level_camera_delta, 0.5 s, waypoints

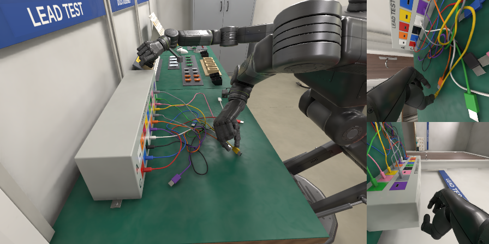R -195 258 813, -79 52 -32, 12 -38 -92, 6, tips 17 31 106, 18 62 108, 6 43 74, -10 40 66, -21 39 59. L 146 402 456, 27 80 -53, 90 -2 44, 8, tips 15 -30 124, 15 -63 126, 6 -44 74, -10 -40 66, -21 -39 59. Base. Camera 431, -1 56 83, 100 2 0

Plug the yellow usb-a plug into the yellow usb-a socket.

R500500500500500500499t500499500i500500500m500500500r500500500l500500500 L506508503504500493501t500500500i500500500m500500500r500500500l500500500 B500500500
